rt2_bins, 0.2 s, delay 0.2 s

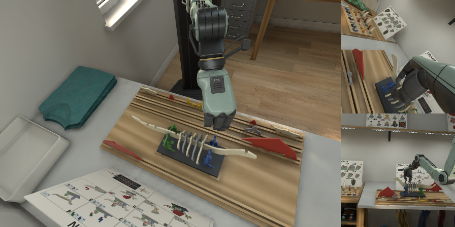R 667 75 186, 5 -6 -100, 98 20 4, 13, tips 20 33 149, 21 80 151, 8 53 89, -13 49 80. Base. Camera 936 26 656, -52 -17 -84, -10 99 -14

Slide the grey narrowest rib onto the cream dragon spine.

0 121 152 121 128 126 173 225 128 128 128 128 128 128 128 128 128 128 128 128 128 128 128
